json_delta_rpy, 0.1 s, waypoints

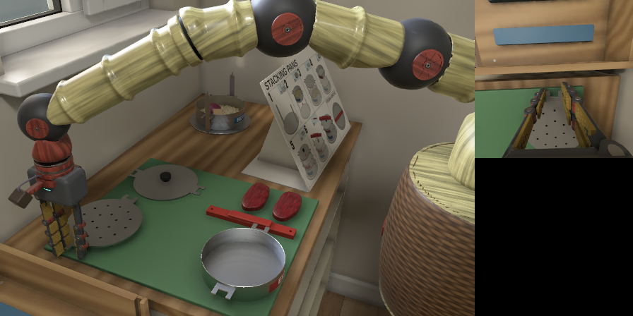R 716 471 35, 1 1 -100, 99 12 1, 35. Base. Camera 119 877 626, 42 -75 -51, -87 -50 2

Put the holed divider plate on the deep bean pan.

{"arm": {"position": {"x": -8.7, "y": -5.0, "z": 30.0}, "rotation": {"roll": -0.1, "pitch": 0.1, "yaw": -0.6}, "grip": 0.00}, "base": {"forward": 0.4, "left": -0.2, "turn_left": 0.0}}
